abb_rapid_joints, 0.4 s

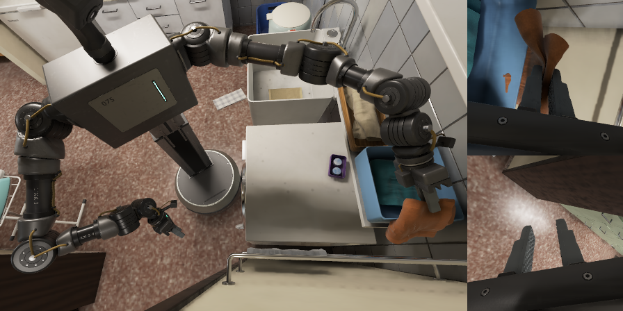R joints 65 37 -112 119 -31 -60 33, 453 -162 95, 53 18 -83, 78 27 56, 28. L joints 84 47 -57 53 -53 -18 -31, 804 517 451, 81 -1 -58, 55 -32 77, 10. Torso joints 925. Base. Camera 682 107 1042, -40 10 -91, 50 86 -12
T_ROB_R: MoveAbsJ [65.2,36.9,-111.8,119.2,-31.0,-60.3,32.7], vmax, fine, tool0;
T_ROB_R: g_MoveTo 28.1;
T_ROB_L: MoveAbsJ [83.6,46.7,-57.0,52.5,-52.8,-17.6,-31.2], vmax, fine, tool0;
T_ROB_L: g_MoveTo 9.6;
Set_torso [924.6];
Set_base [0.0,0.0,0.0];

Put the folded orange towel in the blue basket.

T_ROB_R: MoveAbsJ [65.2,36.8,-111.7,119.3,-31.1,-60.4,32.8], vmax, fine, tool0;
T_ROB_L: MoveAbsJ [82.8,48.5,-57.0,55.2,-54.2,-18.3,-30.4], vmax, fine, tool0;
T_ROB_L: g_MoveTo 8.3;
